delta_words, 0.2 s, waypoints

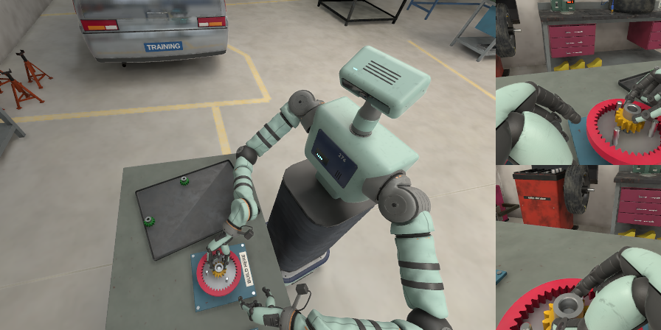R -31 782 205, 12 71 -69, -99 0 -17, 12, tips 14 22 104, 13 55 105, 5 38 52. L 75 730 118, -24 71 66, 94 0 34, 40, tips 12 -3 104, 13 -75 106, 5 -36 62. Base. Camera 878, 6 77 63, 100 -8 0

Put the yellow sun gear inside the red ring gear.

R down 13 close 12t502512497i500490497m500500500 L open 1t500499500i499499500m500500500 B500500500
